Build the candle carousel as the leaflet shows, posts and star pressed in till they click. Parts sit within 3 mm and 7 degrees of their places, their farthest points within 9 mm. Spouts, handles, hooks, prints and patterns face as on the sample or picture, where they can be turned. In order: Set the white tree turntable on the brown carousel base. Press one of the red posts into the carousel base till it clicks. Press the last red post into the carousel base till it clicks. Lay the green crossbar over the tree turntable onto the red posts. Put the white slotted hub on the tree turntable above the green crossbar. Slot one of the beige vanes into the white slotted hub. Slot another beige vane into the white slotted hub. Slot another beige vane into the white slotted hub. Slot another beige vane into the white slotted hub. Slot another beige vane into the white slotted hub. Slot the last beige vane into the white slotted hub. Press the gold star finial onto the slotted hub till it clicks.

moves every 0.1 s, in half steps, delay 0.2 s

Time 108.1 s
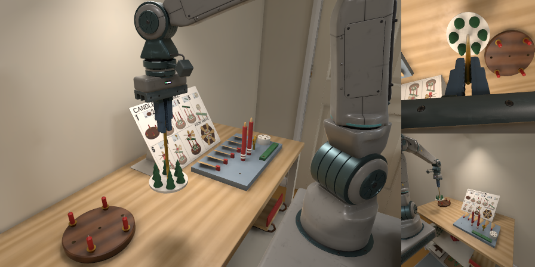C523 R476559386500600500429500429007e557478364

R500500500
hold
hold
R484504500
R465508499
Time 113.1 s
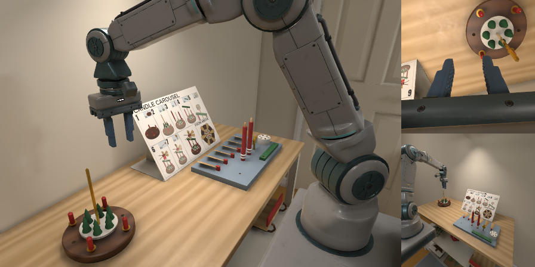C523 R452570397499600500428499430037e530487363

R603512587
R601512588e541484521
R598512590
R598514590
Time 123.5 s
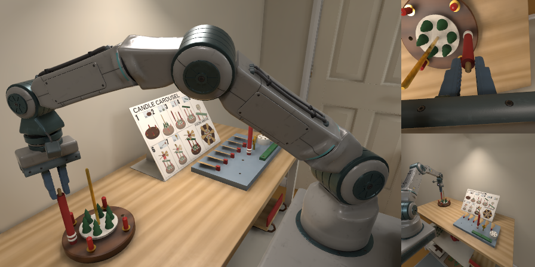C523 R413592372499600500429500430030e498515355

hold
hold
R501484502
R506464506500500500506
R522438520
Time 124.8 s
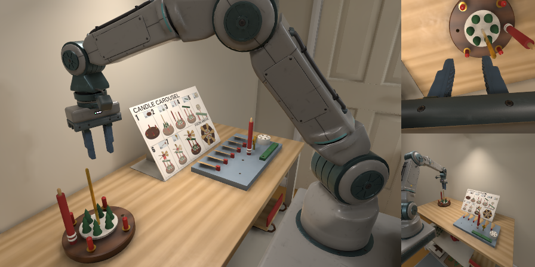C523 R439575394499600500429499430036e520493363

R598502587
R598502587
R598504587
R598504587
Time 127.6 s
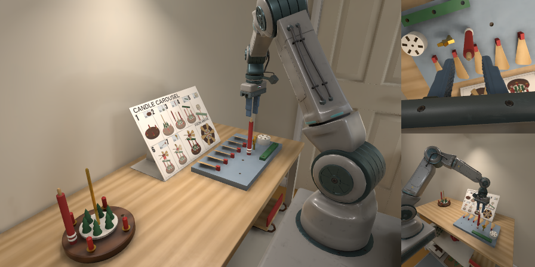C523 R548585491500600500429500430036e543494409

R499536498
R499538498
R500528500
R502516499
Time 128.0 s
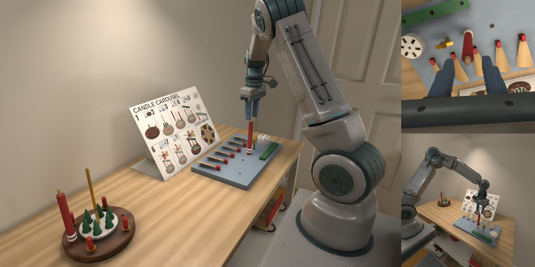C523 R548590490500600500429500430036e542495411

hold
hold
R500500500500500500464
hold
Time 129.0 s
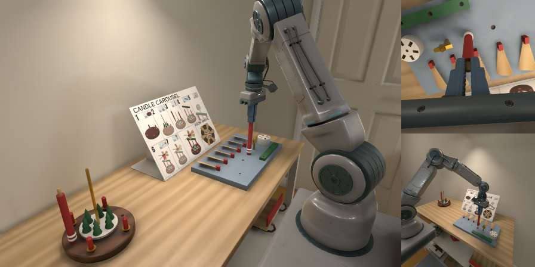C523 R548593490500600500429500430007e542495412

R492448493
R481438483
R456444462
R431458440
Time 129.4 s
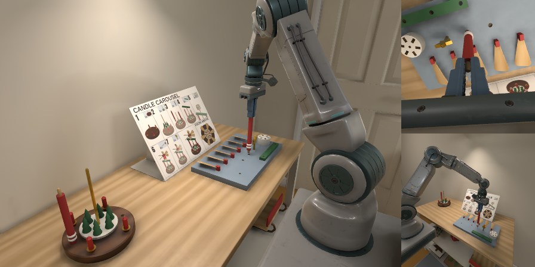C523 R546583489500600500429500430007e544492407

R413478425
R406492420
R405502418
R402504417e492486448
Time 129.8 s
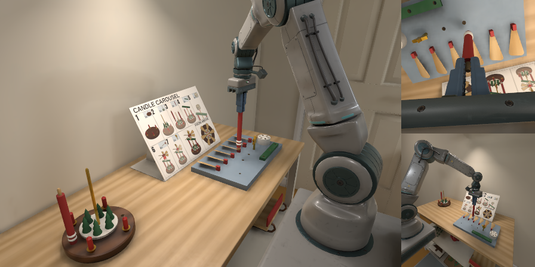C523 R530578475500600500429500430007e544486394

R402504417e491490450
R402502417e492492456
R405502418e492494461
R405502418e488498466
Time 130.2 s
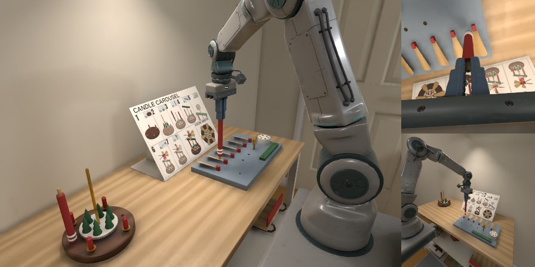C523 R509578457500600500429500430007e542484384

R402504417e484500467
R402502417e479502470
R404502416e476506472
R404504416e471510472
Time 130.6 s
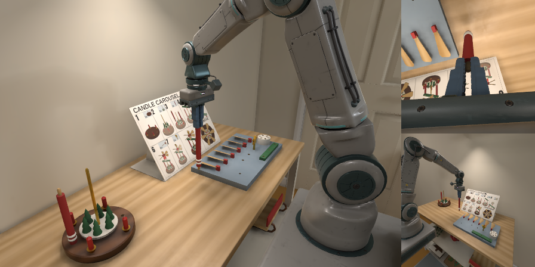C523 R489579440500600500429500430007e539484377

R402504417e467512473
R402502417e462514473
R405502418e460518472
R404504416499500503500e457522471
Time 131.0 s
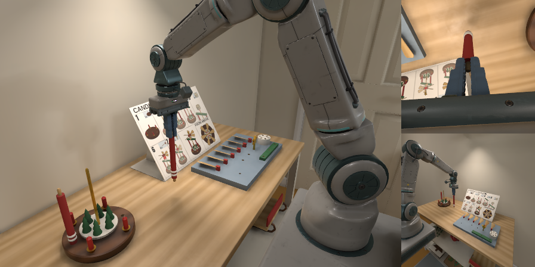C523 R469579422501600500429500430007e531487371

R405504418
R406504420
R415506428
R430510438
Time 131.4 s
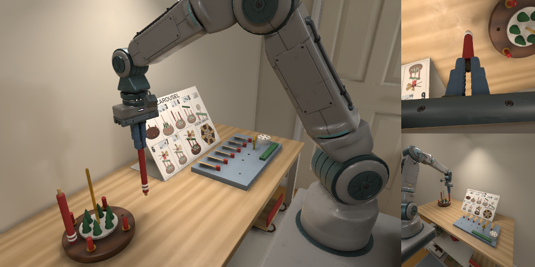C523 R449580405500600500429500430007e522492365

R456514462
R481516483
R495512496
R500506500
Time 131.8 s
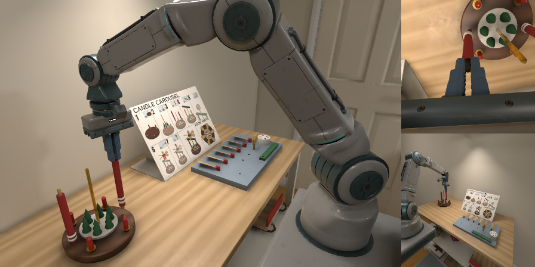C523 R439583396500600500429500430007e516496363

hold
R501502502
hold
R500500500
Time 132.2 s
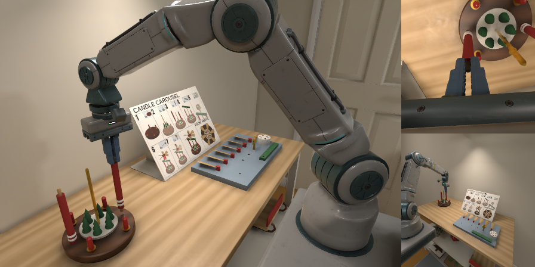C523 R439584396500600500429499430007e515497363

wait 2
R500512500
R499524498
R499526498
R500520500
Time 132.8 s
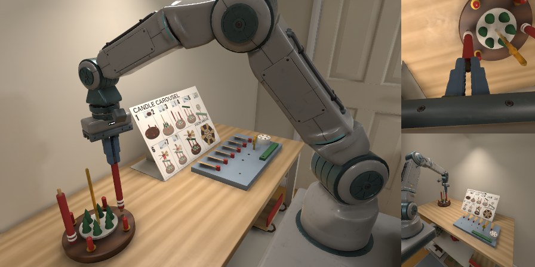C523 R438585396499600500429499430007e515497363

R503518501
R502522499
R500514500
hold
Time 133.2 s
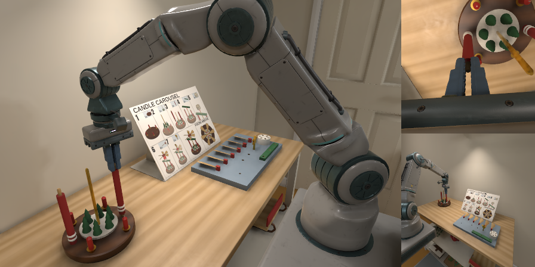C523 R439590396500600500429499430007e513499363

hold
R500502500
hold
R500508500
R500516500
R500524500
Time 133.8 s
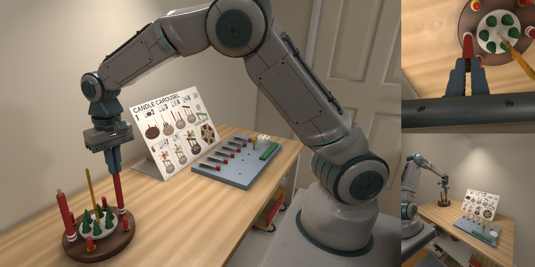C523 R438591396500600500429499430007e513499363

R500532500
R502538499
R502544499
R502546499
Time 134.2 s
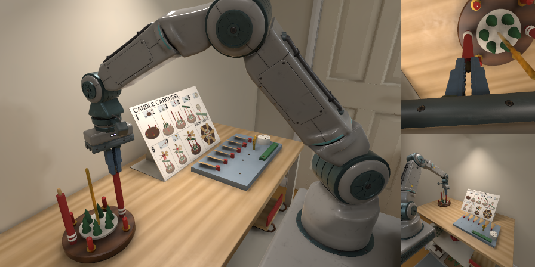C523 R438592396499600500429499430007e512499363

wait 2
R502536499
R502524499
R502512499
R502502499499500498523
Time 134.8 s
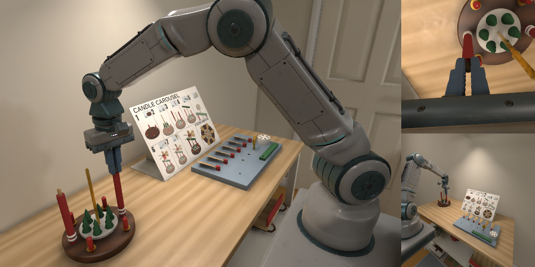C523 R438592396498600500429499430007e513499363

R502500499
hold
R500500500
hold
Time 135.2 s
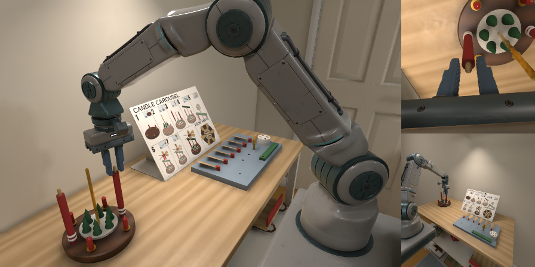C523 R439592396499600500429499430030e513499363

hold
hold
R501484502500502500500
R506464503500506500518e511490491
R523444517500510500500
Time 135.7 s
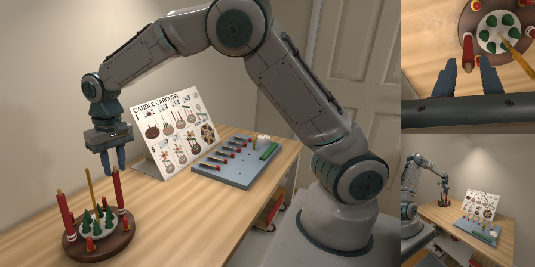C523 R439591396499600500428499430030e513498363

R545440532500512500500
R572460556500518500500
R594486571500524500500
R603512576500526500500
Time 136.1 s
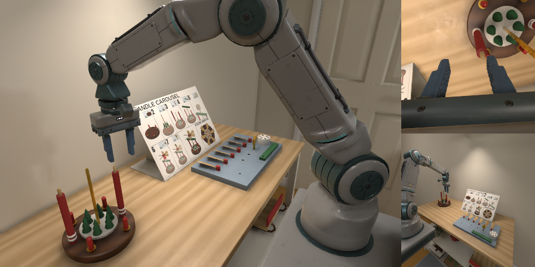C523 R447580402499600500422499437048e521492364

R603526576500528500500
R601534577499530498500
R601536577501530497500
R603536576502532499500
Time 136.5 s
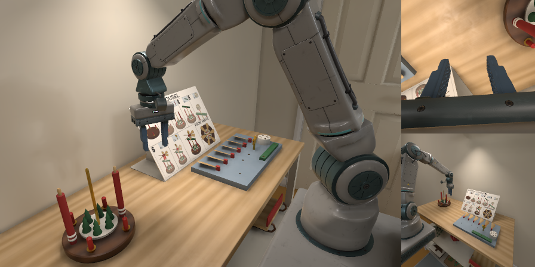C523 R469584418499600500411499454048e530487369

R603534576500534500500e514496522
R603534576500534500500
R601536577502534499500
R601534577502536499500
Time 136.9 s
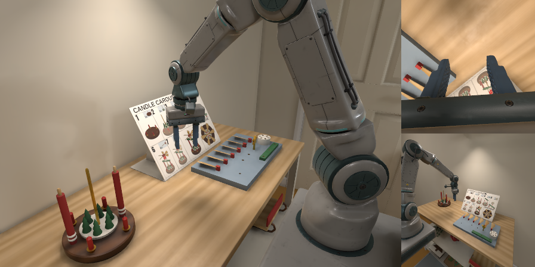C523 R490592434499600500403499477048e534486374

R603534576500536500500
R601534577500536500500
R603536576499534498500
R601536577500534500500
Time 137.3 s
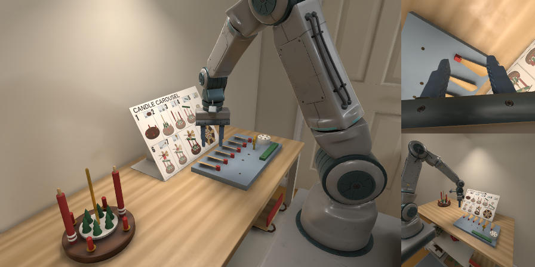C523 R511599450499600500400499503048e534488383

R601536577502534499500
R603534576502534499500e491530571
R603534576500532500500e496536575
R603534576500530500500e504538582
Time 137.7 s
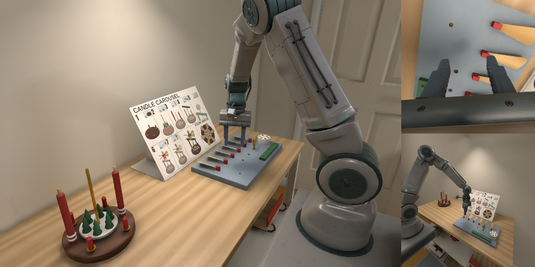C523 R533607466500600500404500527048e532493397

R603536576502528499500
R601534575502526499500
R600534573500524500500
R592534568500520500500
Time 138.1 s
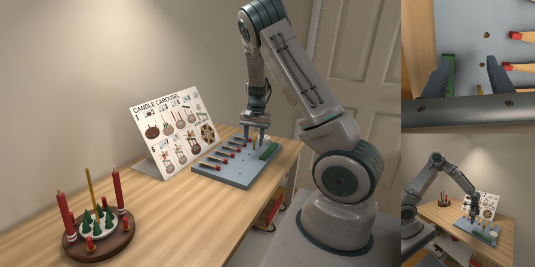C523 R554614482500600500411500547048e535501415

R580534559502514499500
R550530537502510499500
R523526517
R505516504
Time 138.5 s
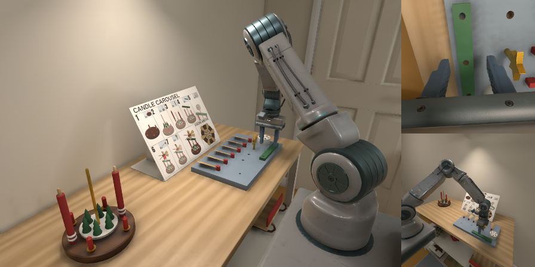C523 R571621494500600500418500557048e541510429

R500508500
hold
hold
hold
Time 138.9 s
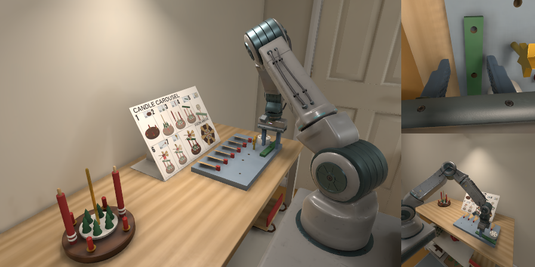C523 R571623494500600500418500557048e541512431

R494512506500506500500
R490526510500512500500
R490532508
R496524502500504500500
R500512500
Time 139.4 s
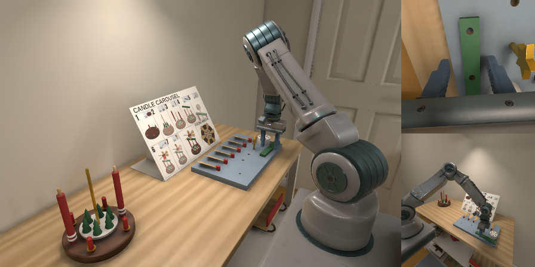C523 R570627495500600500421500561048e540515433

hold
hold
R500500500500500500460
R500500500500500500460
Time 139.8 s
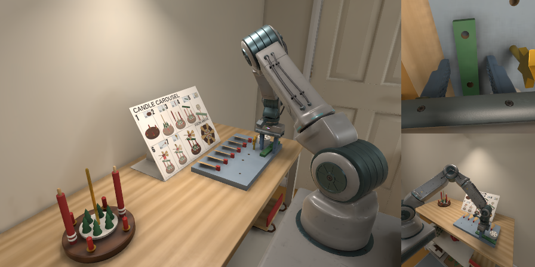C523 R569629496500600500421500562048e540516433

R500500500500500500470
hold
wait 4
R493486495
R481472486e484482475
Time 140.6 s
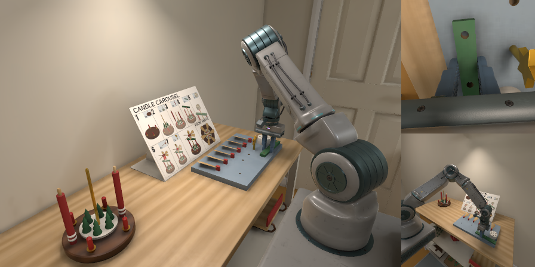C523 R570629496500600500421500562023e540516434

R452462463e469468453
R427460442500502500500e459456434
R409458429
R401460424
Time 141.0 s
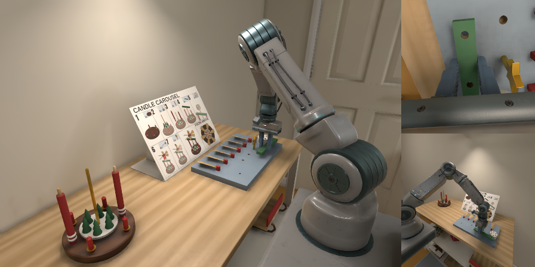C523 R560623489500600501422499562023e534509424

R398462422500502500500
R399462421500504500500
R400460422
R400460422498502501500
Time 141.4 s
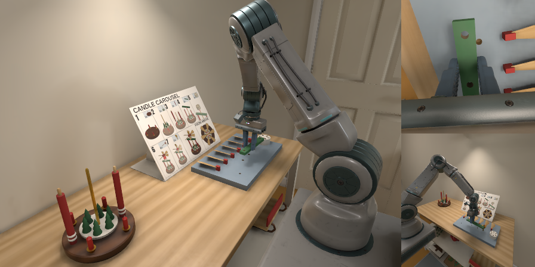C523 R540614472500600501423499564023e527500405

R400462422498504501500e483476411
R400462422
R398462422500502500500
R399460423500502500500
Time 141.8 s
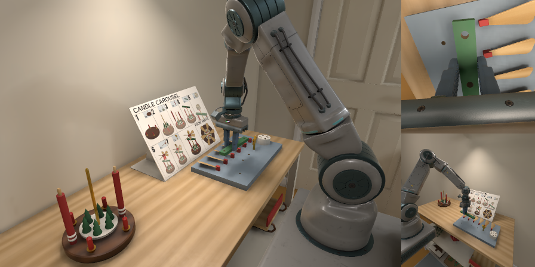C523 R522607458500600500424500565023e524495391

R400462422500504500500
R400462422498504501500
R400462422
R399462423500502500500e492502440
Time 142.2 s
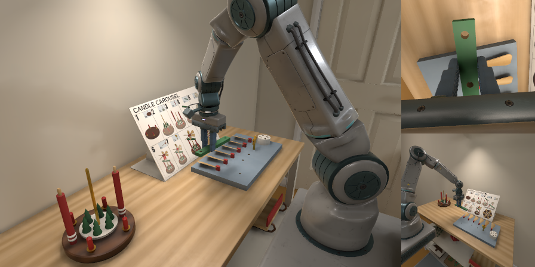C523 R501599442500600501425500567023e524491374

R399462421500504500500e489506442
R399462421e488510449
R400462422498504501500e487512455
R400462422
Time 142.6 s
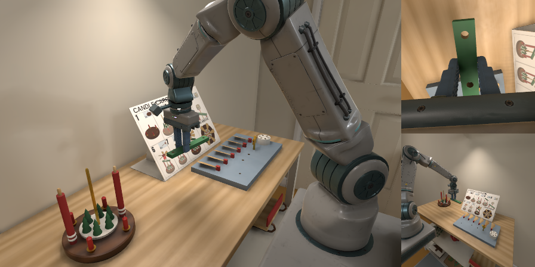C523 R477590423500600501427500568023e522492359

R398462422500502500500
R399462421500502500500
R400462422
R401462424499502503500
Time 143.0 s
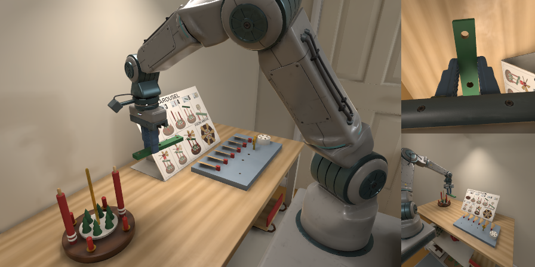C523 R458583409501600500428500570023e519495353

R400462422499502503500
R403466423e456544478
R419482435500502500500e456546483
R435502449
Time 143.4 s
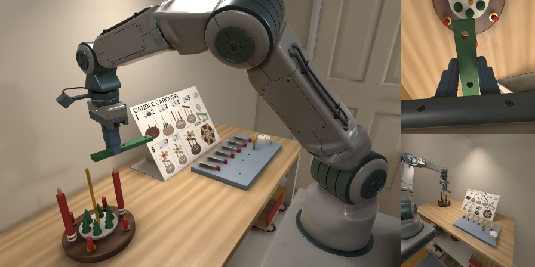C523 R435574391500600500430500571023e510503346

R462516473
R485524490
R497518499
hold
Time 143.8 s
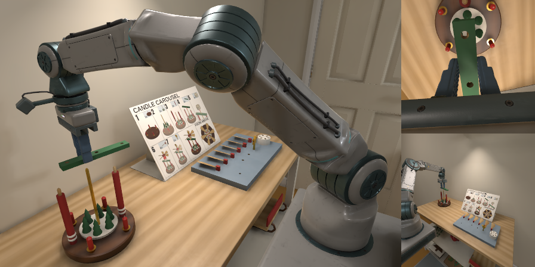C523 R426576384500600500430500572023e504509345

R501502502
hold
hold
hold
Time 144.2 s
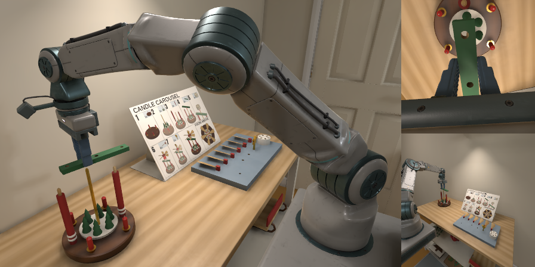C523 R426577384500600500430500571023e504510345

R502510499
R502520499
R500522500
R498520501
R500522500
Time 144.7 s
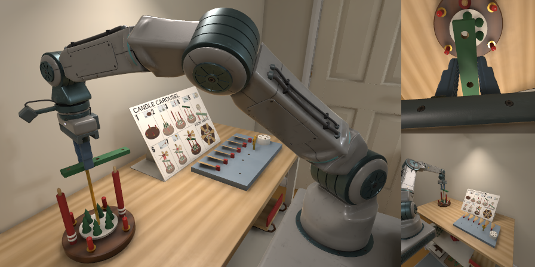C523 R426580384500600500430500571023e504510345

R500534500
R499548498
R497554499
R500550500
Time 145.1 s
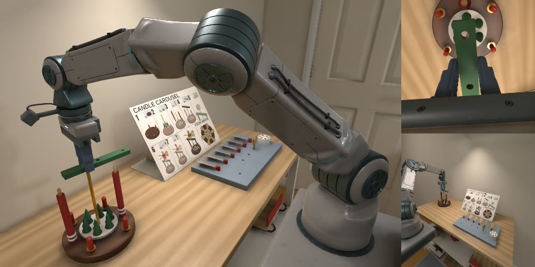C523 R426583384499600500430499571024e503511344

R500552500
R500552500
R500546500
R502540499
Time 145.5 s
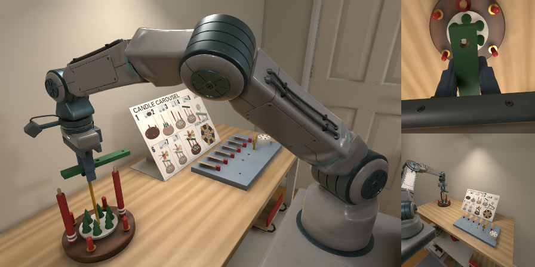C523 R426589384499600500430499571024e502512344

hold
hold
hold
R500514500
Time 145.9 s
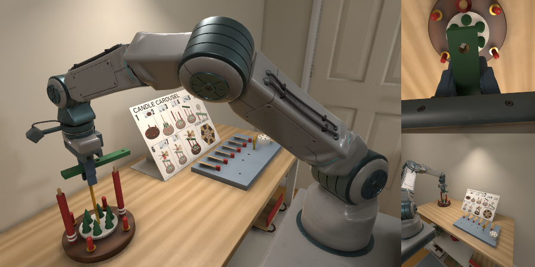C523 R426591384499600500430499571024e502513344

R499504498
R495492496497500499500
R493484492
R486482487498500501500
R479492479498500501500
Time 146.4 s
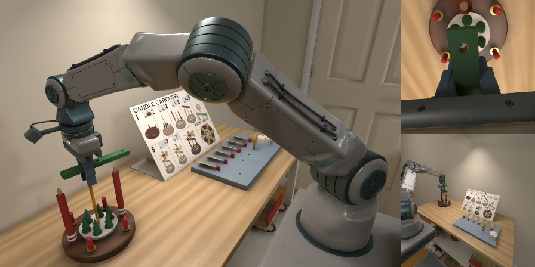C523 R425590383500600499430500571023e502513344

R477498479498500501500
R481500483
R490498490
hold
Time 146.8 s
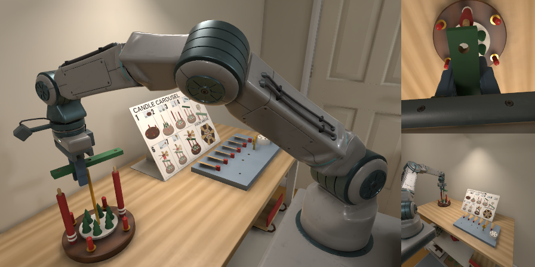C523 R422588380499600498430501572023e501514344

hold
hold
R500508500
R498518501
R498520501
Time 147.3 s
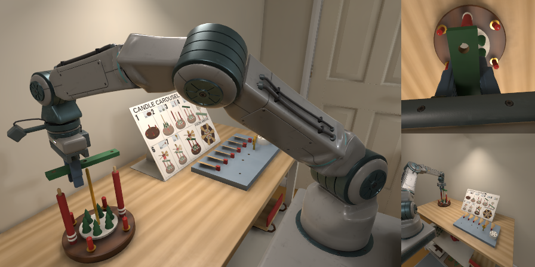C523 R421588379499600498430501572023e500515344

R501518502
R501520502
R500524500
R500528500e492514490
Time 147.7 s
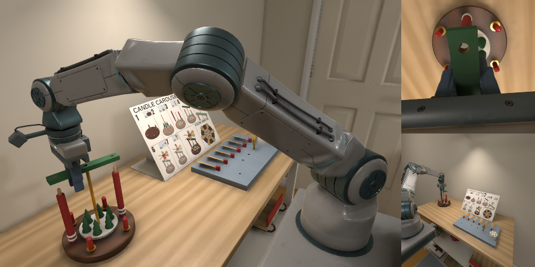C523 R420592379499600498430501572023e499516344

R501528502
R500528500
R500526500
R500530500500500500500
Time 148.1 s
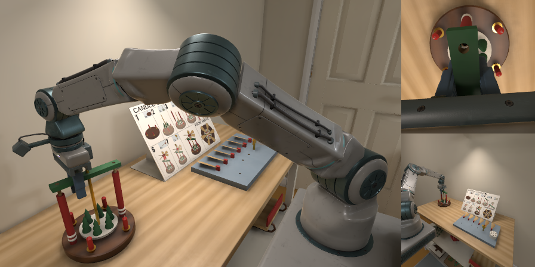C523 R420598379499600498430501572024e498519342

R500528500
R502518499
hold
hold
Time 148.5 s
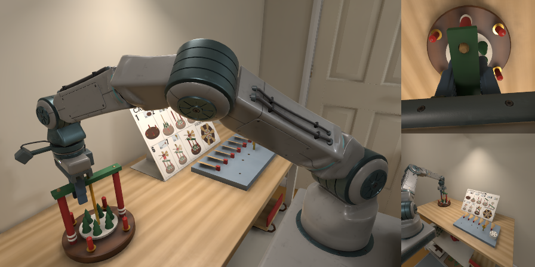C523 R420601379499600499430500571024e497520342

R502510499
R502502499499500498516
hold
R500498500
hold
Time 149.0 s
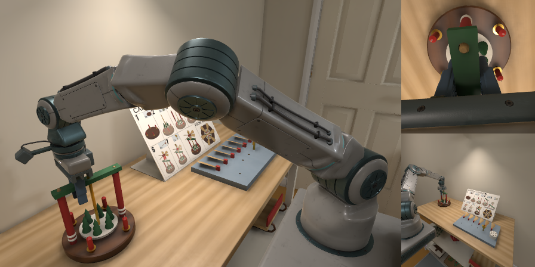C523 R420601379499600498430501571040e497520342

hold
hold
R500484500
R504462503500498500540
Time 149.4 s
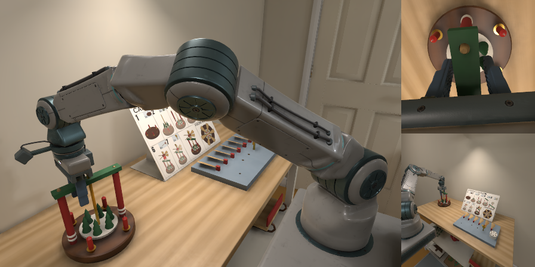C523 R420601379499600498430501571040e497519342

R509428509500492500500
R520404519500488500500
R539400538500486500500
R559412557500484500500
